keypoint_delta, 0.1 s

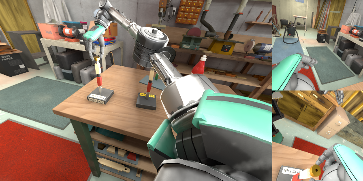R -179 158 501, 1 100 0, -56 0 -83, 20, tips 15 22 125, 15 71 126, 6 44 74, -10 40 66, -21 39 59. L -344 86 112, 10 66 75, 95 15 -27, 96, tips 15 12 123, 21 -106 124, 4 -106 125, -13 -107 122, -28 -104 102. Base. Head -52 30. Camera 1321, 5 56 83, 100 -9 0

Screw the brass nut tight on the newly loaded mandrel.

R499500499495501493504501508t500506500i500494500m500500500r500500500l500500500 L499500500 B500500500 E500500
